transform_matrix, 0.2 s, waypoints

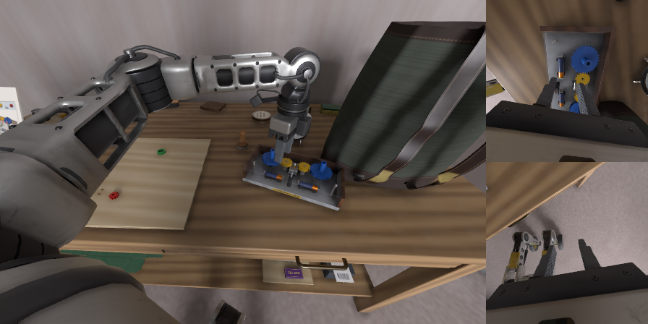R 329 -290 946, 0 0 -100, 16 -99 0, 44. L 493 109 883, 1 0 -100, 99 -15 1, 40. Base. Head 27 41. Camera 115 38 1171, 67 34 -66, 45 -89 0
right matrix: 0.987 0.160 -0.004 0.329 0.160 -0.987 0.001 -0.290 -0.004 -0.001 -1.000 0.946; gripper: 0.044
left matrix: 0.154 0.988 0.007 0.493 0.988 -0.154 0.004 0.109 0.005 0.006 -1.000 0.883; gripper: 0.040
base: 0.000 0.000 0.000
head: 0.471 0.715

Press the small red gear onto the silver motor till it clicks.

right matrix: 0.987 0.160 -0.003 0.329 0.160 -0.987 0.000 -0.290 -0.003 -0.001 -1.000 0.946
left matrix: 0.128 0.992 -0.001 0.461 0.992 -0.128 0.000 0.153 0.000 -0.001 -1.000 0.883; gripper: 0.037
head: 0.469 0.715
